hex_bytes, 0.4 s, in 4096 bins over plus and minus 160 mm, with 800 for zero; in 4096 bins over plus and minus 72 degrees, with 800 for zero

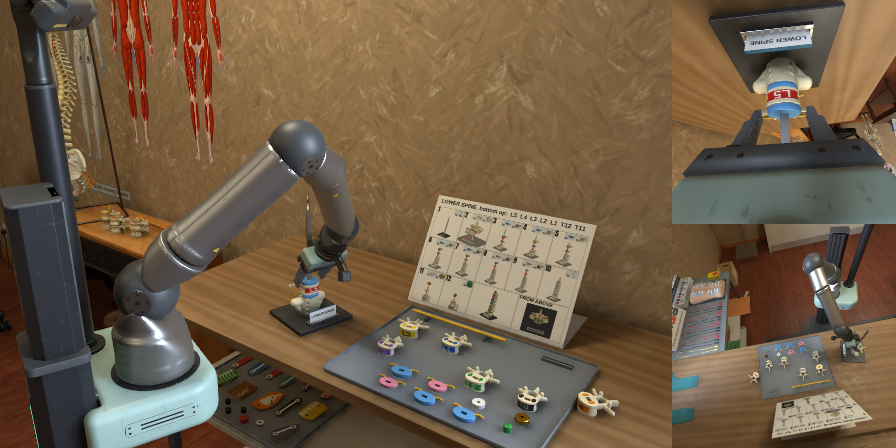R -69 641 1422, -36 79 50, -81 0 -58, 63. Base. Camera 754, 0 33 94, 100 1 0

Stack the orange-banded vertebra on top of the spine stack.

8188057DF8008008006CB800800800
